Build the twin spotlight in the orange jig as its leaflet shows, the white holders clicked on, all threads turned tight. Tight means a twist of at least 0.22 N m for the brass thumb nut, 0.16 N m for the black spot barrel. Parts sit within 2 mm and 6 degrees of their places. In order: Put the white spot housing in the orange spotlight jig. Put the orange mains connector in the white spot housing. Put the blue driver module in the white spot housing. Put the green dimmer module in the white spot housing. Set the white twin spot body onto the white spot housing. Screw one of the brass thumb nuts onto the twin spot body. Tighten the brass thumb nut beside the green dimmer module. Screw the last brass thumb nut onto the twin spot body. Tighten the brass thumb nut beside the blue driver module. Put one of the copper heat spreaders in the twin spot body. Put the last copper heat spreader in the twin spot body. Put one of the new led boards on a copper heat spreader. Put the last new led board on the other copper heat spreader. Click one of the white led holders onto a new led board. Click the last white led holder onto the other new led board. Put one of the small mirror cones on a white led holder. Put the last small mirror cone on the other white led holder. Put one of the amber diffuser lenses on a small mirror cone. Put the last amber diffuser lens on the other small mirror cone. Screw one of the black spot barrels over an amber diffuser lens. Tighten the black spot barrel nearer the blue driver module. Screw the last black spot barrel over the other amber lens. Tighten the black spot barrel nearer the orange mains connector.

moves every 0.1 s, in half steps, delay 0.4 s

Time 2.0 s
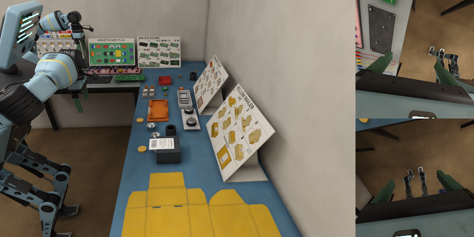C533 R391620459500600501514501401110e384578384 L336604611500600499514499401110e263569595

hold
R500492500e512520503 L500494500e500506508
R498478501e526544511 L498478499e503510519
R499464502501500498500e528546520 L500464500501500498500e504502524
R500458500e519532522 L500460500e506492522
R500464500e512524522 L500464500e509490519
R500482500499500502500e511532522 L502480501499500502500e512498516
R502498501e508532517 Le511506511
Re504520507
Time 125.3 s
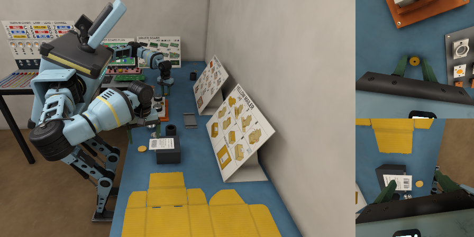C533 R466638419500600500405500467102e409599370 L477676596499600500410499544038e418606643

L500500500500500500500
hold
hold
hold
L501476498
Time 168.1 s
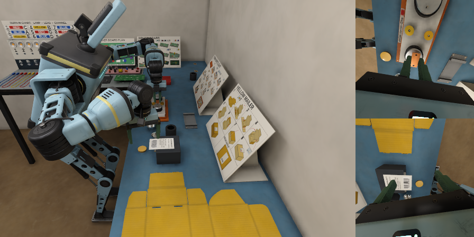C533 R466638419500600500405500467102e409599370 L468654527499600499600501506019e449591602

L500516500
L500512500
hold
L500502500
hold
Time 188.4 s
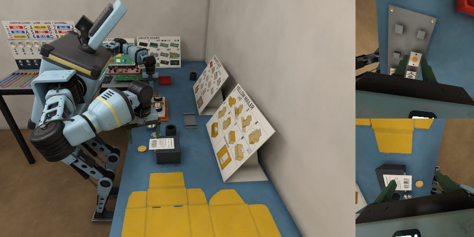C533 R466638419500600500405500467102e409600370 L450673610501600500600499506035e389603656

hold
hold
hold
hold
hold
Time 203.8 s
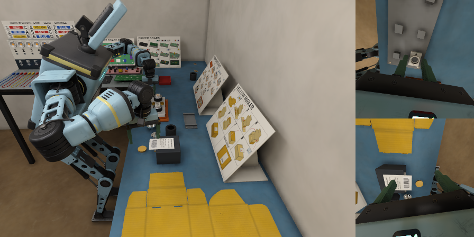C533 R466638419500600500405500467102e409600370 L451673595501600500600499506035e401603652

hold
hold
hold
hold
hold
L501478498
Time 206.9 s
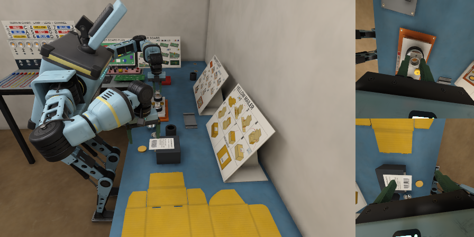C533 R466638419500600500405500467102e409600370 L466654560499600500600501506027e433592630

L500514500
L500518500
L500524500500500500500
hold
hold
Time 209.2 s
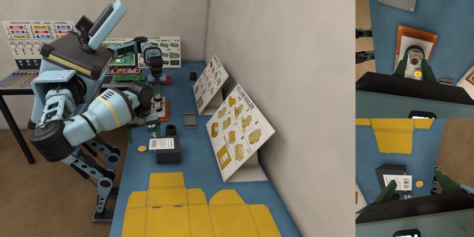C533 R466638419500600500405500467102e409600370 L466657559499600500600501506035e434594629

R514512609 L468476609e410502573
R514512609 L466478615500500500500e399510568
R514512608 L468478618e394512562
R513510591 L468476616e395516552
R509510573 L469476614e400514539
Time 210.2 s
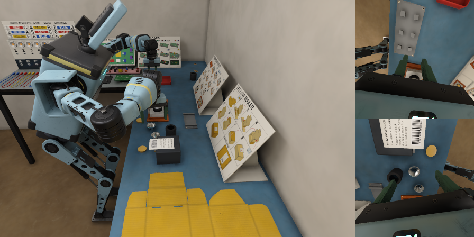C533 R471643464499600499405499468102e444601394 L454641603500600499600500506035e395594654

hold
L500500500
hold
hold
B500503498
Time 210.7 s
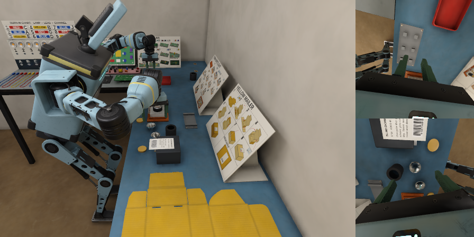C533 R472643468500600500405499467102e446601397 L450639617500600500600500506035e385596656

B500508494
B501514489
B501519486
B501523483
B501527479
B501531476
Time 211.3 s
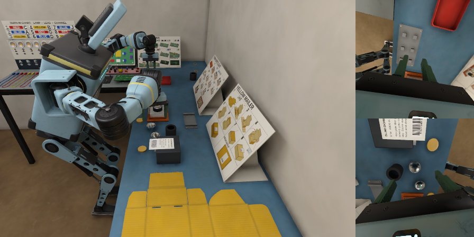C533 R471644468500600500405500469102e445601397 L451639617500600500600500505035e386596658

B502534474
B502536473
B502536473
B502536473
B502535473
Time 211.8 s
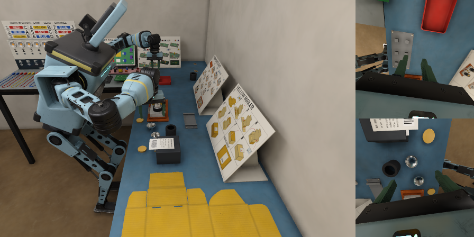C533 R467643474500600500403500476102e436601405 L459639625500600500600500498035e396596669

B502533474
B502530477
B501527479
B501523482
B501519486
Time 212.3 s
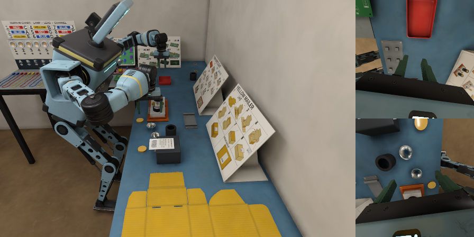C533 R464643483500600500401500486102e425601417 L470639634500600500599500487035e412596684

B500514490
B500508494
L498498498500500498500
hold
hold
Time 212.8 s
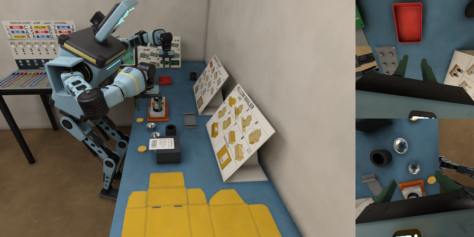C533 R462643489500600500400500493102e418601426 L479639639500600500598500481035e425596693

hold
hold
R500518502500500500460
R502540502500500500460
R502564504500500500463
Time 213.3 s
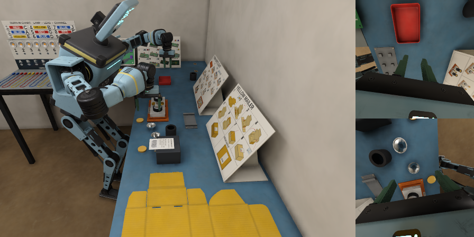C533 R461643489500600500400500493102e417601428 L479639639501600500598499480035e427596695

R504580506
R502578506
R502564504
R502540504
R500522502
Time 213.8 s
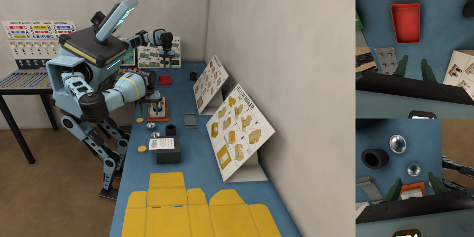C533 R462654490499600500400499493062e418605428 L479639639501600500598499480035e427596695

hold
R500502500
hold
hold
hold
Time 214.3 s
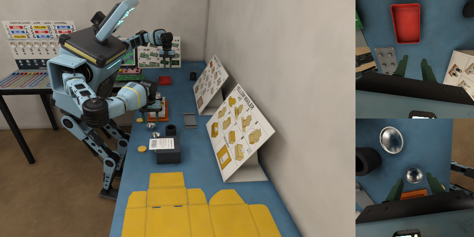C533 R462666491499600500400499493061e418612429 L479639639501600500598499480035e427596695

hold
hold
R502516500502500498497
R502530498
R500530498500500500497
R500520500
R500510502
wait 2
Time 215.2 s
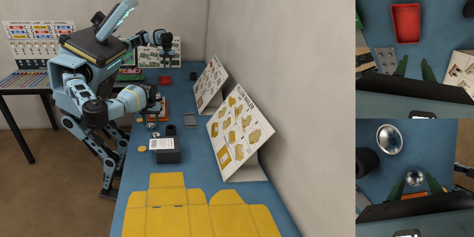C533 R463670491500600500400500493056e417614429 L479639639501600500598499480035e427596695

R500500500500500500497
hold
R500500500500500500497
hold
R500500500500500500497
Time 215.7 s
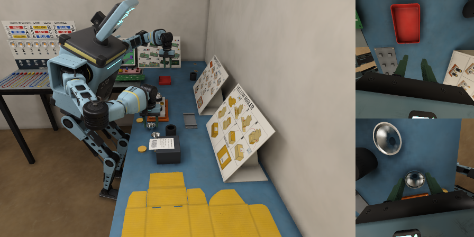C533 R463672491500600500400500493053e417615429 L479639639501600500598499480035e427596695

hold
hold
R500500500500500500497
hold
hold
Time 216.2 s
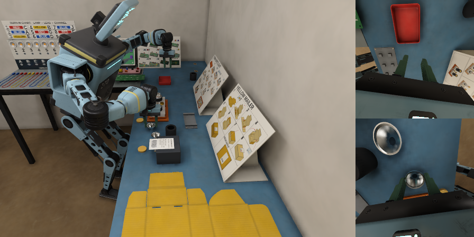C533 R463672491500600500400500493048e417615429 L479639639501600500598499480035e427596695

R500478502e504484500 L510504508500484500538
R502454508e510472502 L524508516500466500500
R504428528 L540514526500446500500
R504412548 L550520534498428500500
R506408566500500502500 L558522540498418500500
R508420578 L558522542500418500500
R510446596 L560522542500416498500
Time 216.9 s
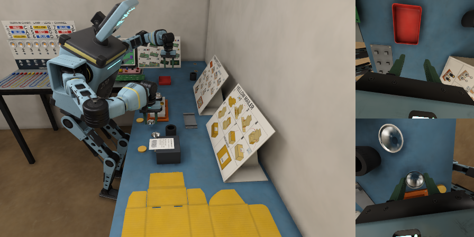C533 R463665492500600500400500494047e418612429 L483640641501600500600499497058e427597694

R510474610e568480584 L560522540500416498500e522494488
R510492618e564486590 L558522540500416500500
R510496620 L558520540500416500500
R508498620 L558524542500416500500
R508496616 L560520542502416498500
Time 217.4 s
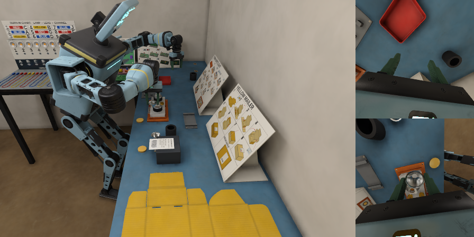C533 R464646513499600500400499493047e432603442 L498646652500600499574500567073e432598692

R508498600 L558522540502416498500
R508498580 L558522538500416498500e538496472
R506504548 L558522540500416498500
R502510522 L558520538502418498500
L552524534502428500500
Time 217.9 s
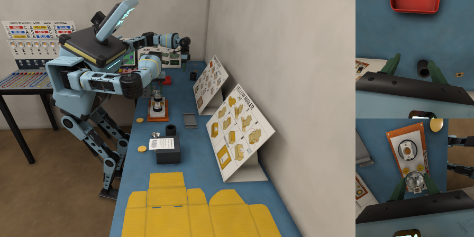C533 R467645545499600500400499493047e447600469 L514652663500600500504500600073e440597687

L544518528500440498500
R500500500 L528512518500460498500
L514506510502478498500
L506502504
L502500502500498500500
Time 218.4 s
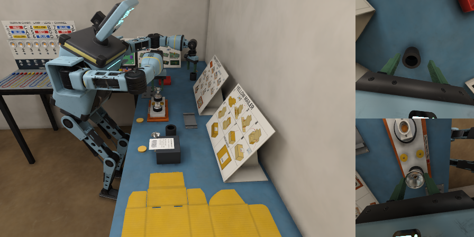C533 R468646554499600500400499493047e450600480 L529658673499600500436500577073e451598678

hold
hold
hold
hold
hold
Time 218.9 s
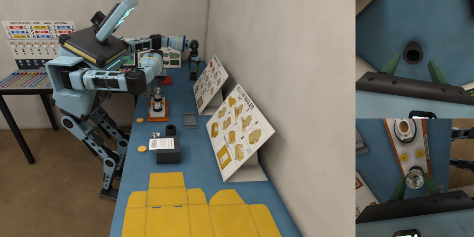C533 R468646555499600500400499493047e450600480 L532659675500600500424500566073e455599674

R498506514
R496512526500500498500
R496512526
R500510516
R500510506 L500500498
R500512502
R500512500
R498510500
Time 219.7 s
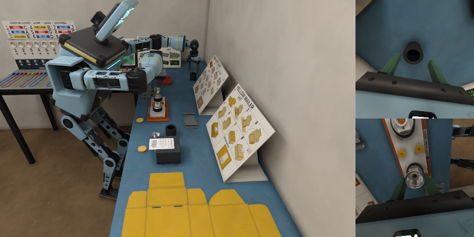C533 R467648558500600500400500493047e451601484 L532659675500600500425500566073e455599674

hold
hold
hold
R502500500
hold
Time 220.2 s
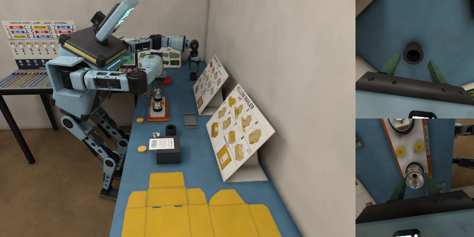C533 R467651559500600500400500493047e451603485 L532659675500600500425500566073e455599674

hold
hold
R500500498500500500512
hold
R500500500
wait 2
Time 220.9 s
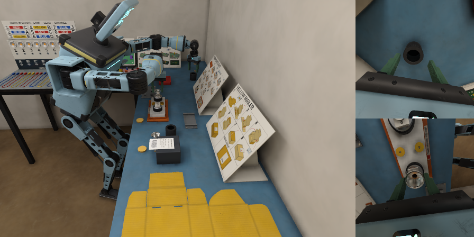C533 R467651559500600500400500493047e451603485 L532659675500600500425500566073e455599674

hold
R500478498
R500456494
R502454470
R504466442500500500503
R504484410
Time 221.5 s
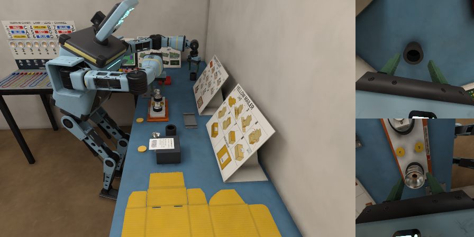C533 R467651559500600500400500493059e451603484 L532659675500600500425500566073e455599674

R504500390
R506510380
R506516380
R504518380
R504520380
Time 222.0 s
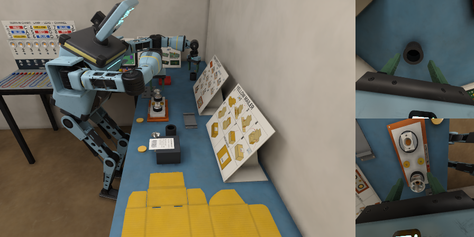C533 R468642544501600500400501493062e449599474 L532659675500600500425500566073e455599674

R506518380e438506416
R504518380e434504422
R504520382e432508430
R504526382e430512436
R506538386e434514448
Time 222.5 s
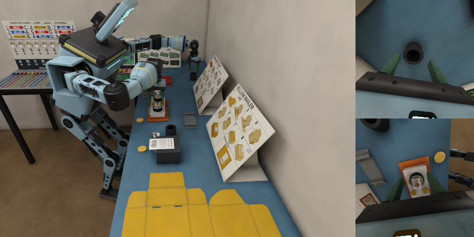C533 R469646512501600501400501493062e436603446 L532659675500600500425500566073e455599674

R504554396
R502560416
R502558438
R502542464
R500526486
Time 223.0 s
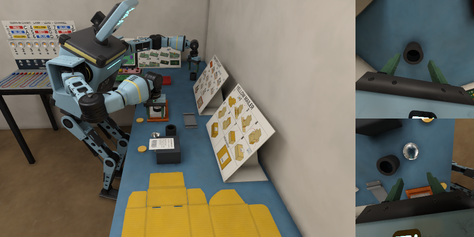C533 R471654480500600501400501493062e417605428 L532659675500600500425500566073e455599674

R500512498
hold
hold
hold
hold
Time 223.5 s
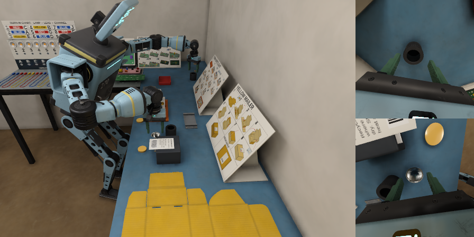C533 R471666469500600500400500493062e409610423 L532659675500600500425500566073e455599674

hold
hold
R500516500500500500497
R500532498
R500534498500500500497
R500522500
R500510500
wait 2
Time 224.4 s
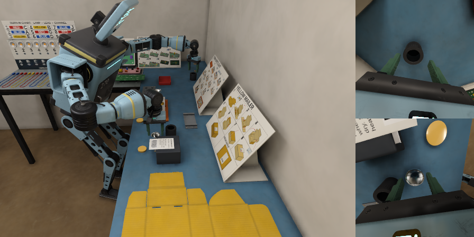C533 R471670468500600500400500494056e409612423 L532659675500600500425500566073e455599674

R500500500500500500497
hold
R500500500500500500497
hold
R500500500500500500497
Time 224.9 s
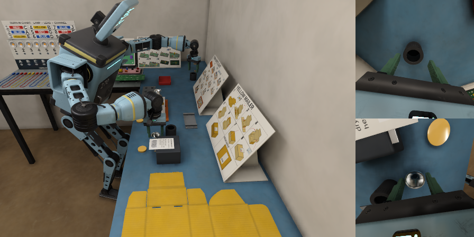C533 R471672468501600500400501493053e409613423 L532659675500600500425500566073e455599674

hold
R500500500500500500497
hold
hold
R500478504
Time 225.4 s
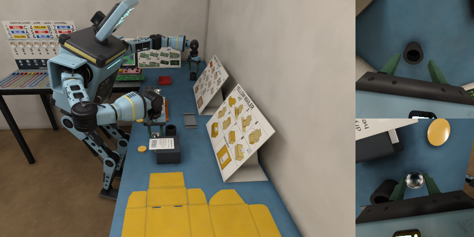C533 R471672468501600500400501494047e409613423 L532659675500600500425500566073e455599674

R500452512
R500428532
R500414554e530464514
R500416576e546462526
R498430594
R496454608
R496470616
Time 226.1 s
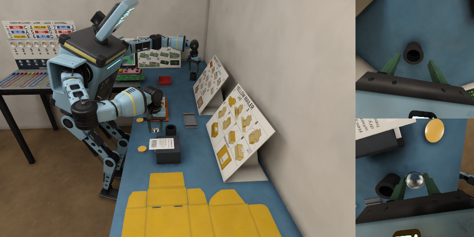C533 R471663472501600500400501494047e411610424 L532659675500600500425500566073e455599674

R496480618
R498482616e566486574
R498490600e554488568
R496498580e540494556
R498508546
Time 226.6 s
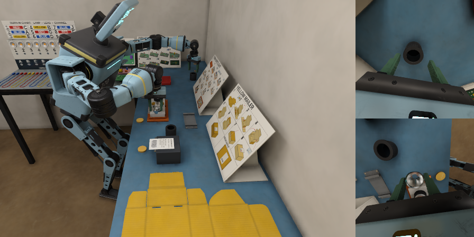C533 R470647497501600500400501493047e426603435 L532659675500600500425500566073e455599674

R500512518
R500510504
L500500500
hold
hold
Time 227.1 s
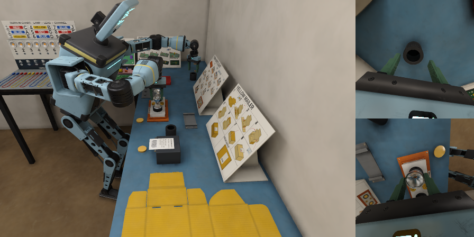C533 R469645521500600500400500493047e439601451 L532659675500600500425500566073e455599674

hold
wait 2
R498506514502500500500
R498510524
R498510524
R500508516
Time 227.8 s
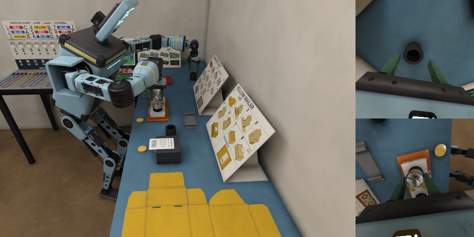C533 R469646522500600500400500493047e439602452 L532659675500600500425500566073e455599674

R500510508
R500512502
R500512500
R500510500
R500506500
